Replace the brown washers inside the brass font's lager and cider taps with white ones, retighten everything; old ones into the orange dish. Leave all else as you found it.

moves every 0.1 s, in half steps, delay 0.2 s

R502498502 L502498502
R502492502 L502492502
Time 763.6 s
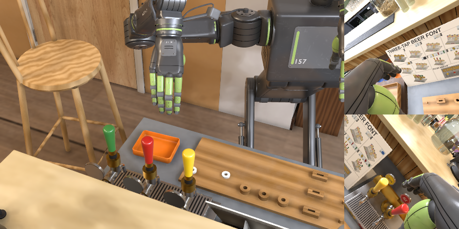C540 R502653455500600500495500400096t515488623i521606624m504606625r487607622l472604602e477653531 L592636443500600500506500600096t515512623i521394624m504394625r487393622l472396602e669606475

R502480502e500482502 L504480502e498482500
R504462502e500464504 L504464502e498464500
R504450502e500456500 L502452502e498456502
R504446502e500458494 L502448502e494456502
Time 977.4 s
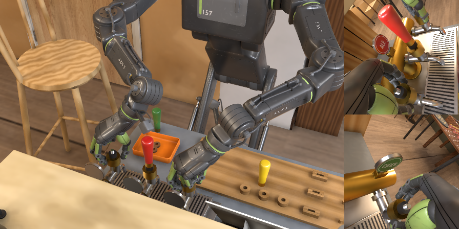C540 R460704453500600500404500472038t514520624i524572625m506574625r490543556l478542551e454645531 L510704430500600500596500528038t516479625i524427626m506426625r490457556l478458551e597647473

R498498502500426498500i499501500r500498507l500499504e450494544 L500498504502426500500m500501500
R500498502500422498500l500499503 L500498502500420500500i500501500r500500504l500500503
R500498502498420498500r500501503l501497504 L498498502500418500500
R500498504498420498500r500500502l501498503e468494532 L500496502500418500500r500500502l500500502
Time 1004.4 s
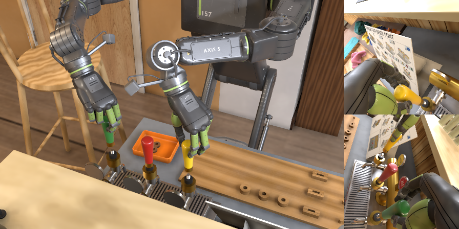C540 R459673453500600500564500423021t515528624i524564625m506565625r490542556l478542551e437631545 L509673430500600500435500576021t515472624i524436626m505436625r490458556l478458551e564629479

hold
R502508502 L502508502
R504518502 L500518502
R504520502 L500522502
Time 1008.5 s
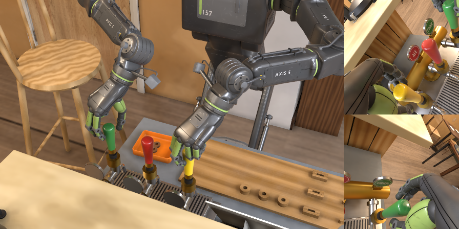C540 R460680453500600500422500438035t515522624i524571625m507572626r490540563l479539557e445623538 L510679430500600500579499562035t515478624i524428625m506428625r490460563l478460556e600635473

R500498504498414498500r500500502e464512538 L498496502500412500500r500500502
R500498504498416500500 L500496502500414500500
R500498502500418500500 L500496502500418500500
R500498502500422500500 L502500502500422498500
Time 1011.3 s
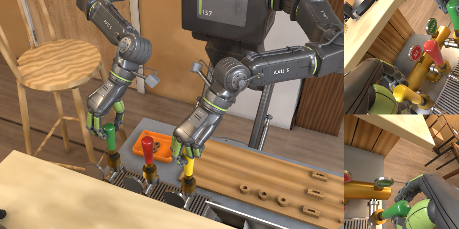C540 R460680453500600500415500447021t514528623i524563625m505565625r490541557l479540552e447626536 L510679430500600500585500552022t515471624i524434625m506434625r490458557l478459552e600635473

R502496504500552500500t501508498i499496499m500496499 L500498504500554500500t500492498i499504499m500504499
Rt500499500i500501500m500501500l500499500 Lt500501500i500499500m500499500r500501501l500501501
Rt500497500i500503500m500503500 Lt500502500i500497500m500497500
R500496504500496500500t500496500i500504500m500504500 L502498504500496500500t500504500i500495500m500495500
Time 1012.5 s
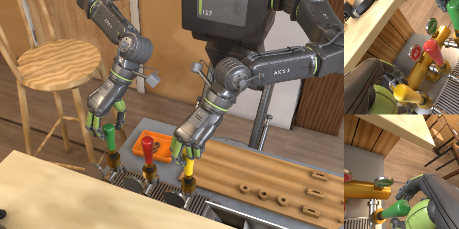C540 R460680453499600501425500434033t515523624i524570625m506571625r490540562l479539556e444624539 L510680430500600500576500565033t515477624i524429625m506429625r490460561l479461556e600634473

R500498502498414498500t500500501r500500502l500500501 L500498502500414500500r500500502
R500498504498418500500r500500502e479516523 L502498502500416500500l501500501
R500498504500420500500r500500502 L502496502500418500500r500501501
R500496502500420500500 L502496502500420498500r500501501
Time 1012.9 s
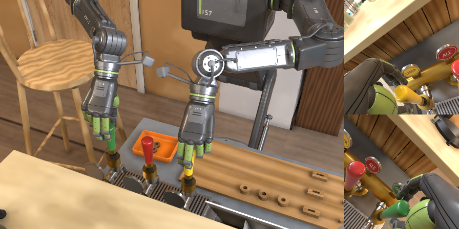C540 R460680453500600500482500402034t515522624i524571625m507571625r490540564l479539559e434627549 L510679430500600500519500598033t515477624i524429625m507429625r490459565l478461559e590631473

R500498502500420500500 L500498502502420498500e413498524
R502500502500420500500 L500500502502420500500
R504498502498436500500t500506500i500489500m500490500 L502496502500438500500t500490500i500510500m500510500
R504496502498468500500 L504498502500470500500t500494499i500504499m500503499r500500499
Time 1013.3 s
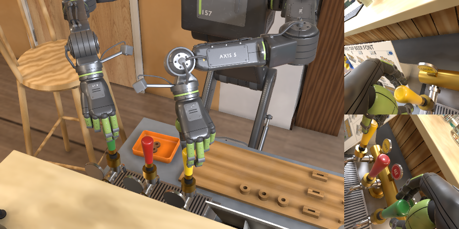C540 R459680453500600500540500408034t515522625i524571625m507571625r490540566l479539559e433633549 L509679430500600500459500591033t515477624i524429625m507429625r490460566l479461559e573630476

Rt500506500i500495500m500495500 Lt500497500i500504500m500503500r500499500
Rt501507498m500499499 Lt500493499i499504499m499503499
Rt502520494i499494498m499494497r500501498l500500498 Lt501482495i499510497m499510497r500500498l500500498
Rt503529489i498486495m499487494r500500497l501500497 Lt503471489i498515495m499515494r500500497
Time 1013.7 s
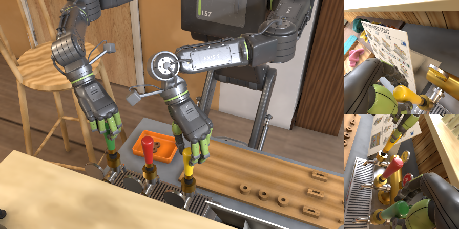C540 R459680453501600500565499424025t515524625i524564626m507564626r490540566l479539559e437637545 L509679430500600500435500576026t515474624i524433625m507432625r490460566l479461559e565631479

R502498502500518500500t503530488i497484494m499485493r500500497 L502498502500518500500t503470488i498515495r500500497l501500497
R502498502500552502500i497483494m499484493r500500497l501501497e481480523 L502498502500552500500i498515495m500515494r500500497
R502498502500574502500t503529489r500500497 L504498502500574500500t503472489r500500497l501499498
R504498502500578500500r500500497l500500498 L504498502500578502500r500500497l500500498
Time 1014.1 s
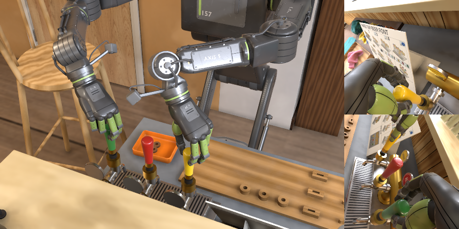C540 R459680453501600500560500420021t515529624i524565625m506565625r490540563l479539557e436636546 L509679430500600500439500580021t515471624i524435625m506434625r490459563l479461557e566631478

R504498502500578500500r500500497l500500498e502460502 L504498502500578502500i497515495r500500497l500500498
R502498500500582500500 L502498502500580502500
R502498500500586500500r500501498l500501498 L502498502500584500500r500499497l500499498e567506491
R502498500500588500500e532486466 L502498502500586500500
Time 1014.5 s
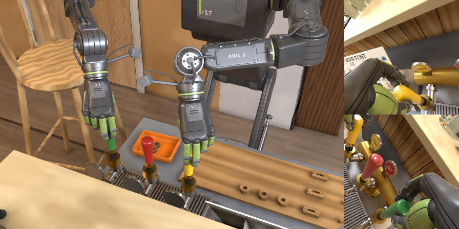C540 R460680453500600500508500400021t515528624i523565625m505564625r490540560l479540554e433628550 L509679430500600500492500600021t516471624i525436625m507434625r490460560l479460554e583630474

R502498500500588500500 L502498502500586502500e554508499
R502498502500588500500r500501499l500501499 L502498502502588502500r499499499l500499499
R502498502500588500500 L502498500502586500500e522516501
R502498500500584500500 L502498500500582502500
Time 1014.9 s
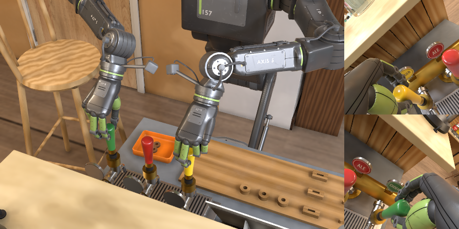C540 R460680453500600500446500416021t515528624i523565625m505564625r490541558l478541552e439624544 L509679430500600500554500584021t516471624i524435625m507434625r490459557l479459552e597632473

R502498502500582500500t503530489r499501499 L502498502500580502500t501471489r500499499
R502496504500584500500e579508446 L502498502500582500500
R502496502500574500500t502521493i499488496m500489496r500501499 L500498504500576500500t501479493i498511497m499510496
R502496502500544500500t500506499i500497499m500497499r501500500 L498498504498548500500t500494498i499503499m500503499
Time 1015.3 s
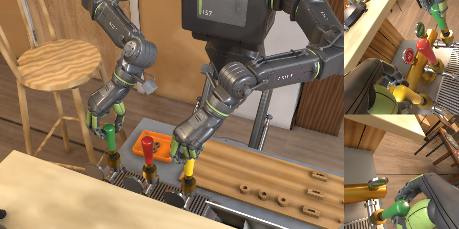C540 R460680453500600500406500465021t515528624i523564625m505564625r490542557l478541551e452624533 L510679430500600501593500536021t516471624i524435625m507434625r490458557l478459551e599636473

Rt500499500i500501500m500501500 Lt500501500i500499500m500499500r500501500
Rt501497500i499504500m500503500r500499501 Lt500503500i500497500m500497500
Rt501495500i499506500m500505500l500500501 L502498506500500500500t500505500i500495500m500495500r500501501l500500501
Ri500506500m501506500r500499502 Lt499505500i500494500m500494500r500501504l500501504
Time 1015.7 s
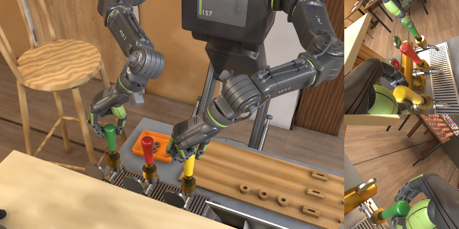C540 R460680453500600500400500500024t514526624i524565625m505566625r491542556l478541551e462625527 L510680429500600500600500500024t517473624i524434625m507434625r490458556l478459551e593639473

Ri500503500m501504500r500499506l501498505 L500498502t499503500i500497500m500498500l500501503
Rm501501500l500499503 Lt499501500r500501507l501502504
Rt500501500l501498504 Li499500500l501501503
R498500506t500501500r500500502l501498503 L498496504r500500504l501501503
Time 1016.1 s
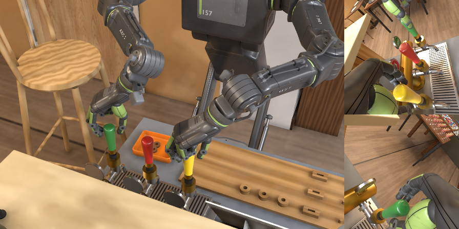C540 R460680453500600500400500499035t515522624i523572625m506572625r491541559l478541553e462625527 L510680430500600500600500500035t516478624i524428625m507428625r490459560l478460554e593639473

Rr500500502l501499503 L496496506r500500502
R498498504 Ll500500502
Rr499500502 Lr500500501
Rl500500501
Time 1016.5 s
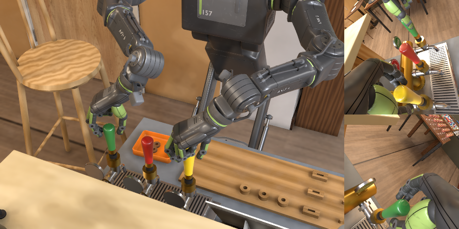C540 R460680453500600500400500499034t515522624i523572625m506571625r491540564l479538558e462625527 L509679430500600500600500500035t516478624i523428625m507429625r490460565l479461558e592639473

Rr500500501
R500498504500482500500 L502498502500480500500
R500498504500448500500 L502498502500446500500e532486498
R498496506500424500500 L500496504500424500500
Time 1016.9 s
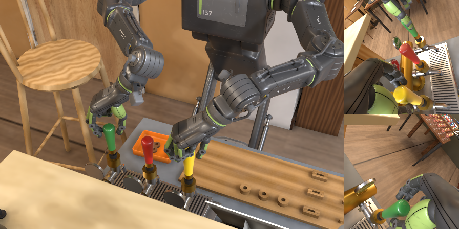C540 R460680453500600500400500497034t515522624i523572625m506571625r490540566l479539559e462625527 L509680430500600500600500502035t516478624i523428625m507429625r490460566l478461559e592639473

R498496506500418500500 L498494506500420500500
R498496504498420498500e440494547 L498496506500420500500
R498498502500418498500 L500500504500416500500
R500500502500416500500 L500500502500414500500
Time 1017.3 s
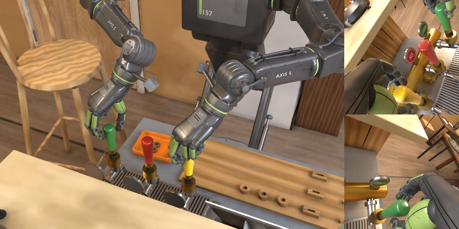C540 R460680453499600500417500445034t515522624i523572625m506571625r490540566l479539559e448623536 L509679430500600500584500554035t516478624i523428625m507429625r490460566l478461559e600635473

R500500502500414500500 L500498500500412500500
R500498504500416498500e466510536 L498496502500414500500
R500498504500416498500 L500496502500414500500
R500496502498418498500 L500498502500418500500
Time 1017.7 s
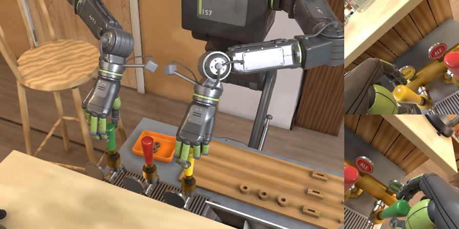C540 R460680453499600501466500406034t515522624i523572625m506571625r490540566l479539559e437625546 L509679430500600500534500594035t516478624i523428625m507429625r490460566l478461559e595630473

R500498502498420500500 L500498502500420500500
R500498502500422500500 L502498502502422498500
R500498502500420500500e517532475 L502498502502420498500e411504526
R502498502498424500500t500506500i500495500m500494500 L502498502500426500500t499495500i500505500m500505500
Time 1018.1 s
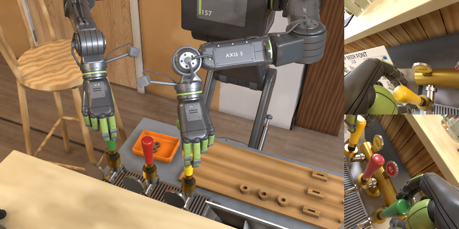C540 R459680453500600500526500403034t515522624i523572625m506571625r490540566l479539559e433630550 L509679430499600500474500597035t516478624i523428625m507429625r490460566l478461559e580629474

R504498502498452500500t500510500i500489500m500490500 L502498502498454500500t500498500i500502500m500501500
Rt500505500m500495500 Lt501488498i500505499m500505499r500500498l501500499
Rt500501500i500499500m500499500 L506496502500498500500t500496500i500504500m500504500r500499500l501500500
Rt502514496i499497498m500496498r500500499l500501499 Lt500502501m500501501
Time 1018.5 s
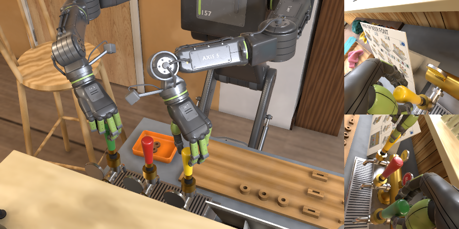C540 R459680453501600500564499423024t515526625i524566626m506565626r490540566l479539559e436635545 L509679430500600500435500576029t515475624i523431625m507431625r490460566l478461559e564630479

Rt503526491i499491496m500490495r500500497l500501498 Lt500495499i500502500m500503499
R502498502500506500500t504532487i498485495m499486493l501500497 L500498502500506500500t501481494i499505498m499507497r500500497l500500498
R502496502500534500500t503530488r500500497l501500497 L500498502500534500500t503470488i498511496m499512494
R502496502500564502500i497484495m499485494r500500497 L504498502500564500500i498512496m499513494l500500497e565490477
